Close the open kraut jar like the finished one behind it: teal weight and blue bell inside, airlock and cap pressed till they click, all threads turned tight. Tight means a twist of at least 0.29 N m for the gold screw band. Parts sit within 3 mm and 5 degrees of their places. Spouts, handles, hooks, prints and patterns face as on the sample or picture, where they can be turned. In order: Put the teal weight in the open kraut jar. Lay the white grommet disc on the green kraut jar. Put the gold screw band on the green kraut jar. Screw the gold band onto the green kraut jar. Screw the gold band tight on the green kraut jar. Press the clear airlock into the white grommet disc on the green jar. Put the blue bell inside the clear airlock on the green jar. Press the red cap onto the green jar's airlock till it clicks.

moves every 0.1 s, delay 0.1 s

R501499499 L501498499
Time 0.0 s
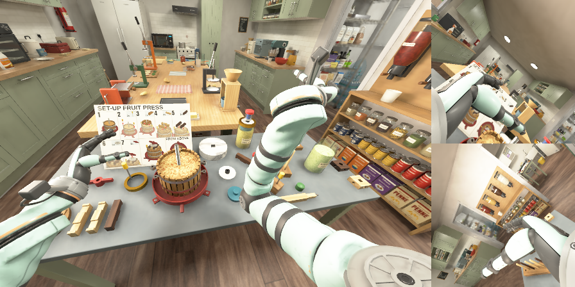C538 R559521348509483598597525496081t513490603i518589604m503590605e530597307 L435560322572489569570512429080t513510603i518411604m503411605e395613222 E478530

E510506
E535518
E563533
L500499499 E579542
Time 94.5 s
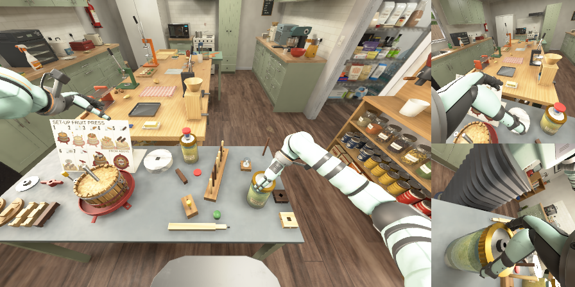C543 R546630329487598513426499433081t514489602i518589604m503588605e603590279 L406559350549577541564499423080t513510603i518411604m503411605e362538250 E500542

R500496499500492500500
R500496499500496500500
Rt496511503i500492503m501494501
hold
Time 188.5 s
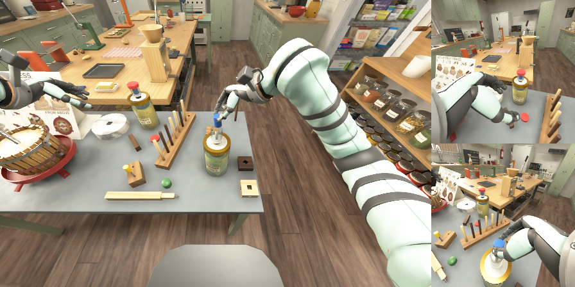C550 R497563327445581479476508597009t512525604i513554605m506538553e581573296 L407555334549577541564500423051t513493604i520429606m505429606e361538236 E500542

R501499499498500500500t502509498
R501500500496500500500
R500500501494500500500
R500500501492500499500
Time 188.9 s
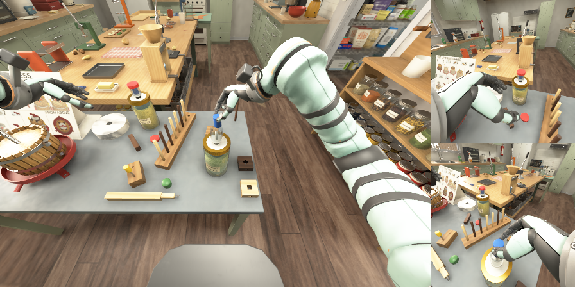C550 R496563327445580475476514596009t513525604i513554605m506538553e581572296 L407555334549577541564500423051t513493604i520429606m505429606e361538236 E500542

R501500501492500499500
R501499500495500500500
R501498499498500500500
hold
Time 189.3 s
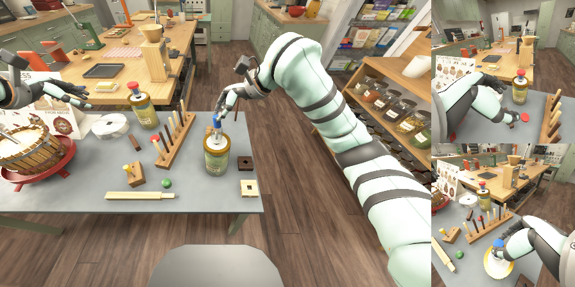C550 R496563328446578468476522595009t513525604i513554605m506538553e581570297 L407555334549577541564500423051t513493604i520429606m505429606e361538236 E500542

hold
R501499499498500499500
R501499500496500499500
R501499500495500498500
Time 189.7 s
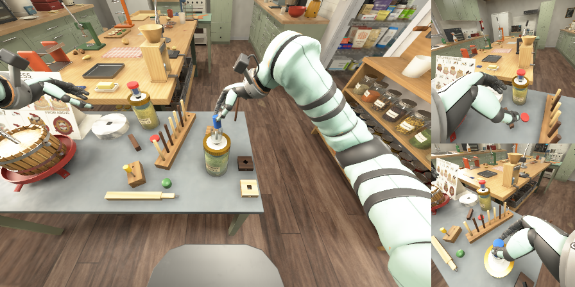C550 R496563328447577465476525594009t513525604i513554605m506538553e581568298 L407555334550577541564500423051t513493604i520429606m505429606e361539236 E500542

R501498500494500497500
R501498500492500496500
R501498500492500497500
R501498500495500498500
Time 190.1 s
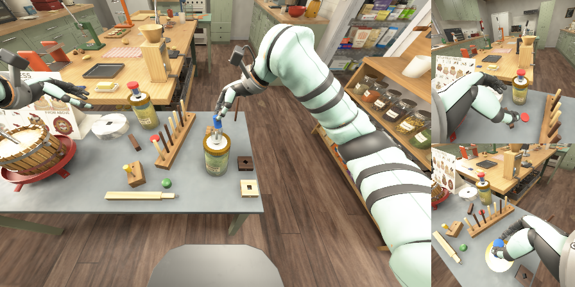C550 R496563328451576457478537590009t513525604i513554605m506538553e580563299 L407555334549577541564500423051t513493604i520429606m505429606e361538236 E500542

R502498499497500498500
hold
Rt500510497
hold
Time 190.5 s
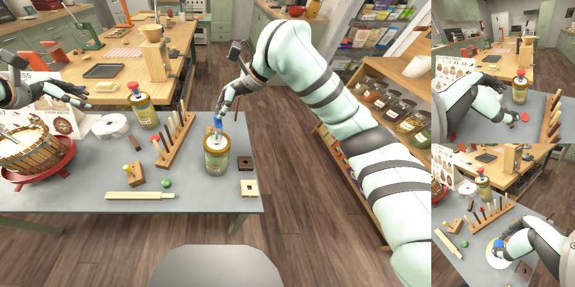C550 R497563328452575455478540589009t513525604i513554605m506538553e580561300 L407555334549577541564500423051t513493604i520429606m505429606e361538236 E500542

hold
R501499499501500501500
R501499498503500502500e498510499
R501500498506500503500
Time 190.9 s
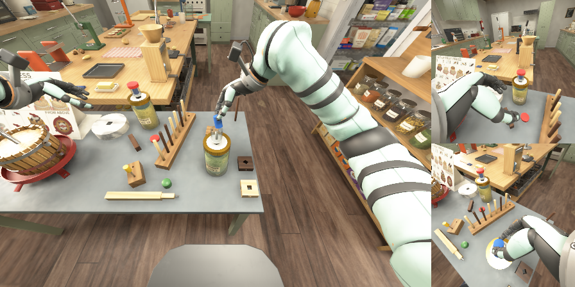C550 R497563328452575456478539590009t513525604i513554605m506538553e580562300 L407555334550577541564500423051t513493604i520429606m505429606e361538236 E500542

R501501498508500504500
R501501498510500505500
R502501497512500506500
R502501497513500507500
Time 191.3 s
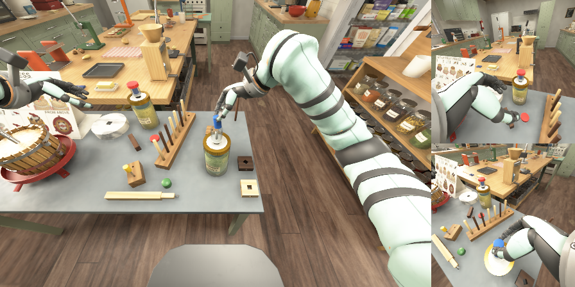C550 R496564328446578468476522594009t513525604i513554605m506538553e581571297 L407555334550577541564500423051t513493604i520429606m505429606e361538236 E500542

R502502497512500507500
R501502497510500506500
R501501498509500505500
R501500498507500503500
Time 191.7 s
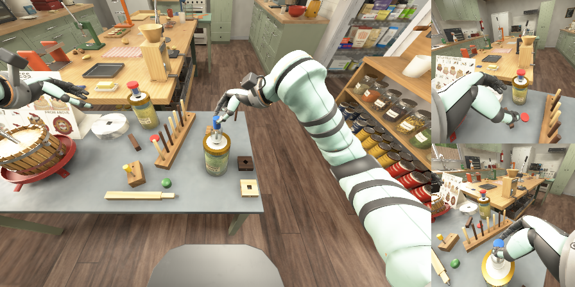C550 R496565328439577479475506597009t513525604i513554605m506538553e582578293 L407555334550577541564500423051t513493604i520429606m505429606e361539236 E500542

R501499498504500502500e496511495
hold
hold
hold
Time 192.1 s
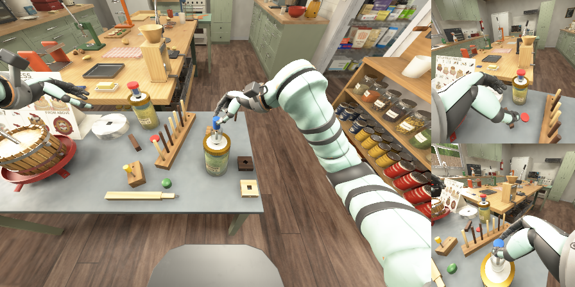C550 R496566328437576483474500597009t513525604i513554605m506538553e581583291 L407555334550577541564500423051t513493604i520429606m505429606e361538236 E500542

R502505499
R502510499
R501512499
R501512499
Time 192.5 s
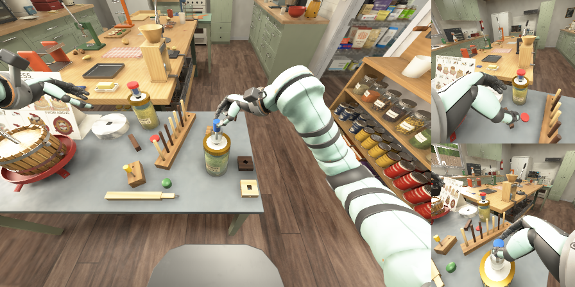C550 R497569328437576483474500597009t513525604i513554605m506538553e581585290 L407555334550577541564500423051t513493604i520429606m505429606e361538236 E500542

R501510499
R501507499
R501503499
hold
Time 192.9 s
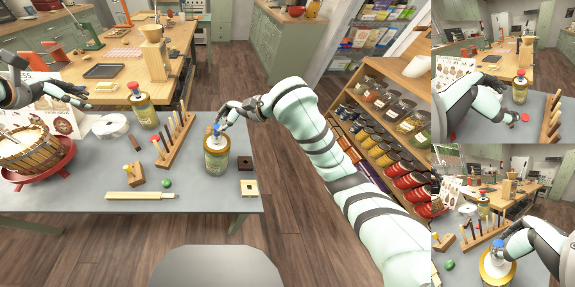C550 R497573328437576483474500597009t513525604i513554605m506538553e581589288 L407555334550577541564500423051t513493604i520429606m505429606e361538236 E500542

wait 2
Rt500505499i501495499
Rt501500500i500499500
Rt500499500i500501500
Rt500498500i500502500
Rt500498500i500502500
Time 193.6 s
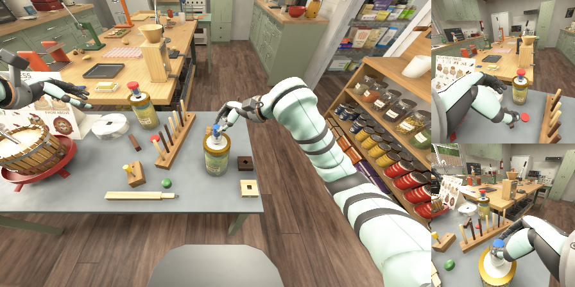C550 R497574328437576483474500597011t513523604i513556605m506538553e581589287 L407555334550577541564500423051t513493604i520429606m505429606e361538236 E500542

Rt500497500i500503500
Rt500495500i500504500m500499503
Rm500500505
Rm500500505
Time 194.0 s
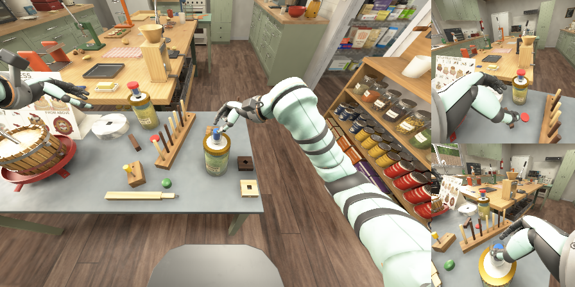C550 R497574328437576483474500597016t513520604i513559605m506537554e581589287 L407555334550577541564500423051t513493604i520429606m505429606e361538236 E500542

Ri500501500m500500505
R501497498i500501500m500500504
R501493498m500499504
R501488499
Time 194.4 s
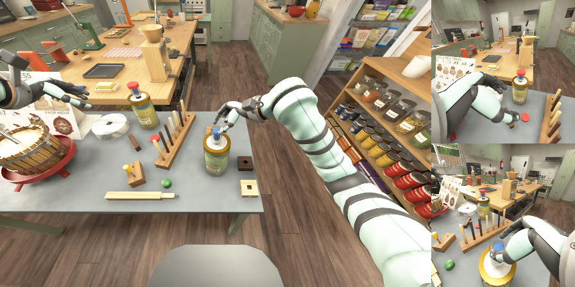C550 R497573328437576483474500597019t513518604i513561605m506537560e581589288 L407555334550577541564500423051t513493604i520429606m505429606e361538236 E500542

R500484499
R500485499
R501487499e497494505
R502491499
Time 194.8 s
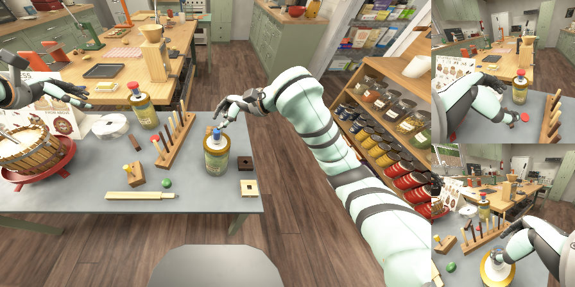C550 R496567328438576483474500597019t513518604i513561605m506536562e581584291 L407555334549577541564500423051t513493604i520429606m505429606e361538236 E500542

L501498498
hold
hold
R507498499 L502503501t499505500i500495500m500495500
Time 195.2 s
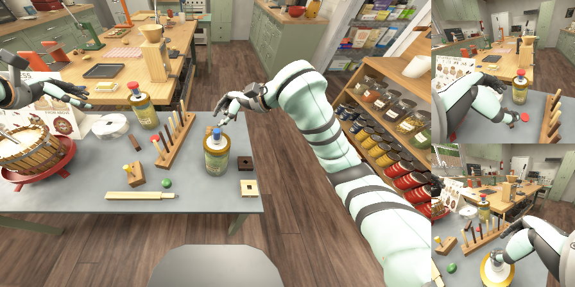C550 R497566328437576483474500597019t513518604i513561605m506536562e581583291 L407555334549577541564500423051t513493604i520429606m505429606e361539236 E500542

R515497500500501500500 L503510505500501501500
R525496500500503500500 L505516509500504502500e502493507
R534495501501506500500 L506521512500506504500t500502500e501504513
R542494501500511500500 L506523513500510507500
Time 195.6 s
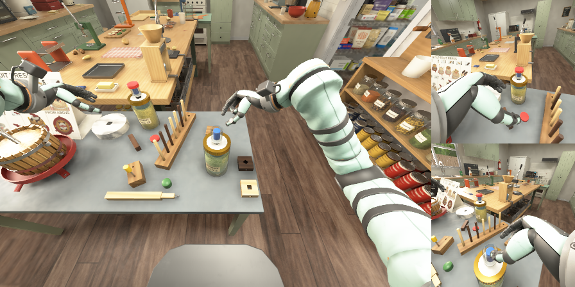C550 R506565328437576487479500598019t513518604i513561605m506536562e588583288 L409563338549578538560502420060t513497605i520424606m505424606e361537240 E500542

R547493501500516500500e532494481 L506523513500513509500
R549492500500518500500e532493479 L506522512499515509500
R549492500500519500500e531492478 L506521512499515510500
R549493501500519499500e529490477 L506521512500515510500
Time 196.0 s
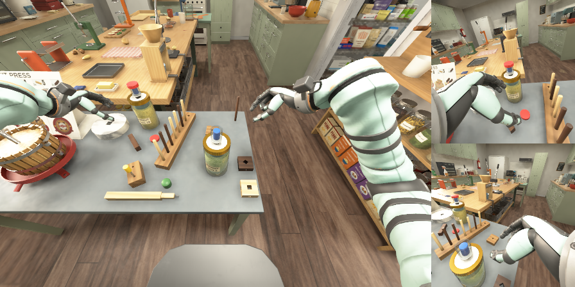C550 R527562329435576504505500600019t513518604i513561605m506536562e603580278 L411573344545585527540508409061t513498605i520424606m505424606e362549247 E500542

R549493502500519499500e527490476 L506521512500515509500
R549493501500519500500e524490475 L506521512499515509500
R549493501500519500500e522490475 L506521513499515510500
R549492501500519500500e519490476 L506521513499515510500
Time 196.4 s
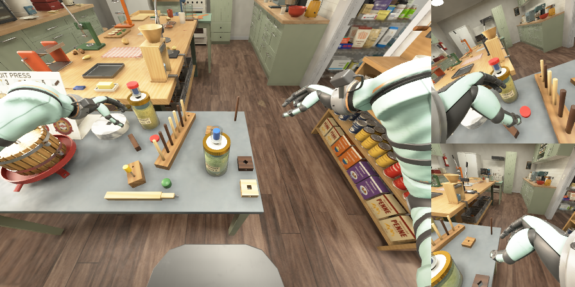C550 R549559331439576522534500594019t513518604i513561605m506536562e614575267 L413584350537591516516510402061t513498605i520424606m505424606e365558255 E500542

R548493501500519500500e517490477 L505521512500514510500
R547493502499519499500e515491480 L505521512500515510500
R547493502499517499500e511492482 L506521512499515510500
R542494501500513500500e508497484 L506520512499515510500
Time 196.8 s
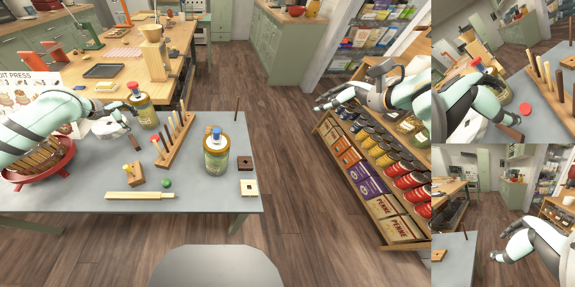C550 R567557332446577535555500583019t513518604i513561605m506536562e620572259 L415593355527596508495510401061t513498605i520424606m505424606e368564261 E500542

R535495501500509500500e505501488 L507521512500515509500
R526496501 L506522512500515509500
R517496500 L506521512500514510500
R508498499 L506522512500514510500
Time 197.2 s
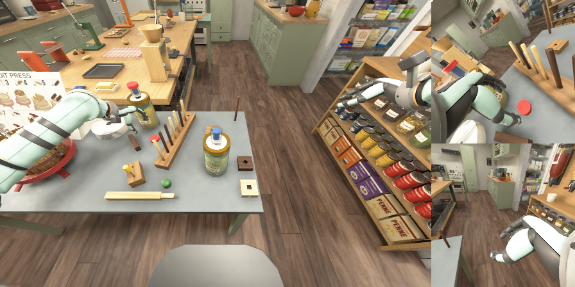C550 R581555333450576541564500577019t513518604i513561605m506536562e622572253 L417603360514599502471507405061t513498605i520424606m505424606e374569269 E500542

L505522512499514509500
L505525511499511507500
L504525509500508505500
R500498499 L502519504501504503500
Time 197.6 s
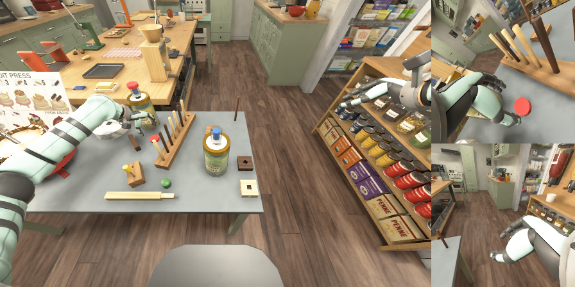C550 R583555333450577541564500577019t513518604i513561605m506536562e622572252 L419616366502600499452500412061t513498605i520424606m505424606e383575277 E500542

L501512501501501502500
L500506499
L499501498500500500500
hold
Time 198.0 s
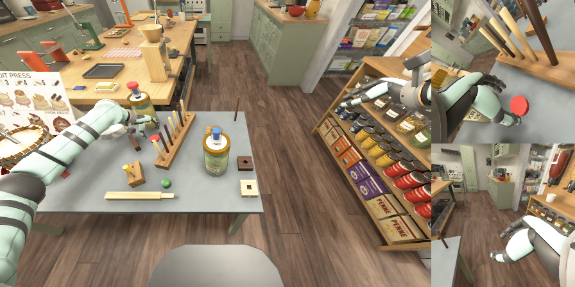C550 R583555333450577541564500577019t513518604i513561605m506536562e622572252 L420620367500600500451500413061t513498605i520424606m505424606e384577278 E500542

hold
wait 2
R499498499
R498498498 L499498500
hold
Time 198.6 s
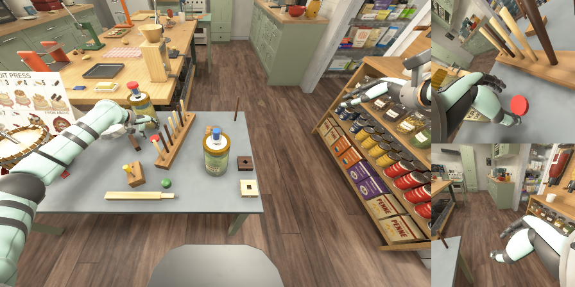C550 R582555333450577541564500577019t513518604i513561605m506536562e622572252 L419620367500600500451500413061t513498605i520424606m505424606e384577278 E500542

hold
hold
L501505499t500498500m500501500
L501512499t500491500i499504500m500504499
L501518499t500497500i500501500m500501500
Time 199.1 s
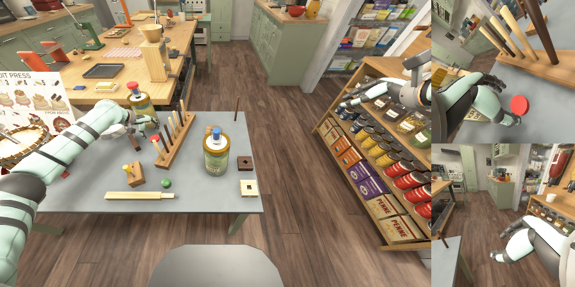C550 R582555333450577541564500577019t513518604i513561605m506536562e622572252 L419621367500600500451500413061t513498605i520424606m505424606e384577278 E500542

L501520499t500489500i499505500m500505499
L501516499t500503500i500499500m500499500
L500511499501500501500
L500505498
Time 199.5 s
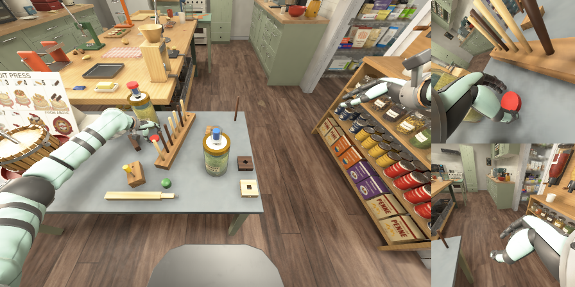C550 R582555333450577541564500577019t513518604i513561605m506536562e622572252 L420629367501600500451500413049t513490605i520428606m505428605e387581277 E500542

L500501498
hold
hold
Lt500496500i500504500m500505500
hold
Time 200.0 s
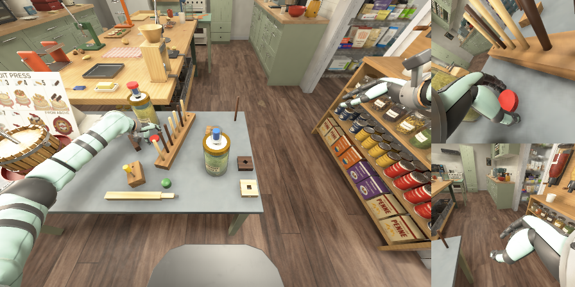C550 R582555333450577541564500577019t513518604i513561605m506536562e622572252 L420631367500600500451500413057t513495605i520426606m505425605e387582277 E500542

Lt500496500i500504500m500505500
Lt500496500i500504500m500505500
Lt500496500i500504500m500505500
Lt500496500i500504500m500505500
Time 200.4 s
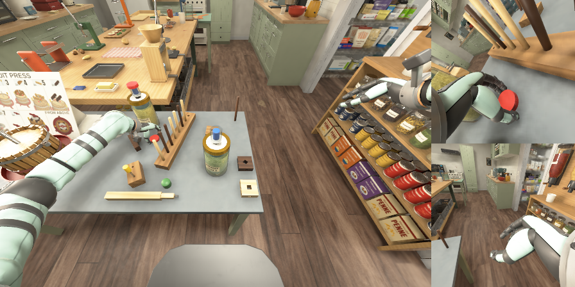C550 R582555333450577541564500577019t513518604i513561605m506536562e622572252 L420631367500600500451500413047t513491605i520430606m505432605e387582277 E500542

Lt500496500i500505500m500505500
Lt500496500i500505500m500505500
Lt500501500i500505500m500499500
Li500506500m500499500
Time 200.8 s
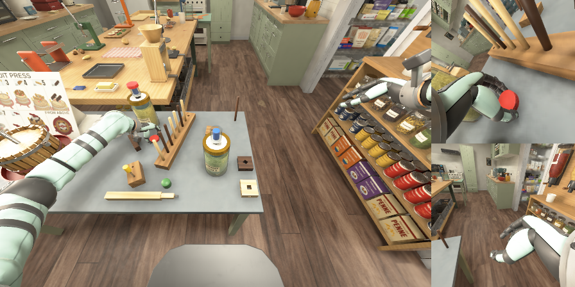C550 R582555333450577541564500577019t513518604i513561605m506536562e622572252 L420631367500600500451500413042t513490605i520436606m505435605e387582277 E500542

Lt500498500i500501500m500502500
Lt500491499i500502499m500505499
Lt501486498i499504499m500507498
Lt501486498i499505499
Lt501486498i499507499m500507498
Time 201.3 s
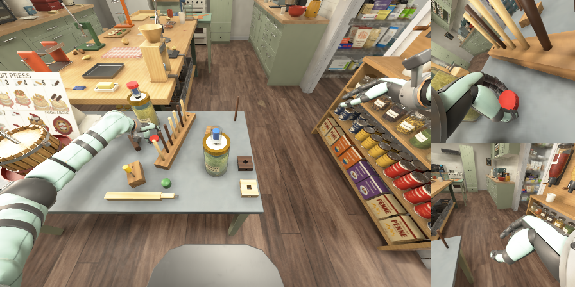C550 R582555333450577541564500577019t513518604i513561605m506536562e622572252 L420631367500600500451500413039t513488604i520437605m505436605e387582277 E500542

hold
hold
L500492499
L500484499
L500475499
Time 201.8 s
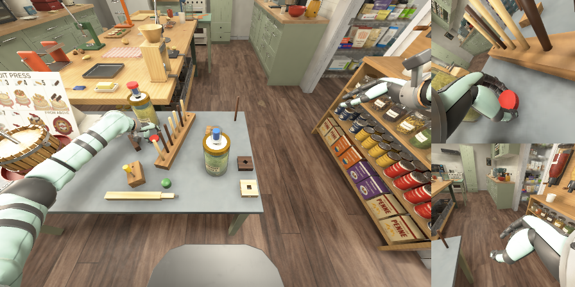C550 R582555333450577541564500577019t513518604i513561605m506536562e622572252 L420630367500600500451500413039t513488604i520437605m505436605e387582277 E500542

L501466498500501500500
L503457497
L507451495499502500500
L512448493
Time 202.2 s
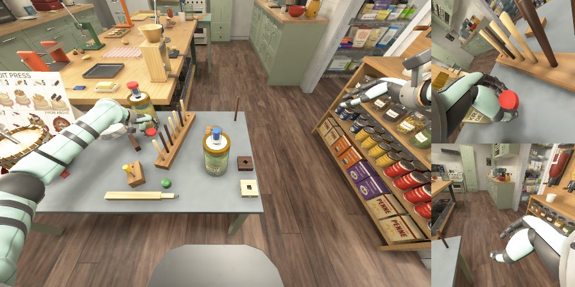C550 R582555333450577541564500577019t513518604i513561605m506536562e622572252 L421616366500600501450500413039t513488604i520437605m505436605e384575278 E500542

L517449491500502499500
L523452487500503499500
L528456484
L532461482500502500500
